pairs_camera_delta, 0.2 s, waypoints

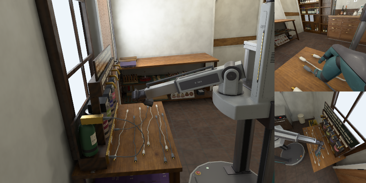R 98 111 1805, 0 52 85, 98 -16 10, 7, tips 15 29 122, 15 66 123, 6 37 87, -9 31 78, -18 32 70. Base. Camera 798, -8 -94 -34

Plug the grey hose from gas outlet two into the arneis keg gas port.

position x=-5 y=+10 z=+34 rotation rx=+0.1 ry=-0.2 rz=-0.2 grip=-1 thumb thumb_x=+0 thumb_y=+0 thumb_z=+1 index index_x=+0 index_y=+0 index_z=+0 ring ring_x=+0 ring_y=+0 ring_z=-1 little little_x=+0 little_y=+0 little_z=+1 | base forward=+0 left=-1 turn_left=+0.0
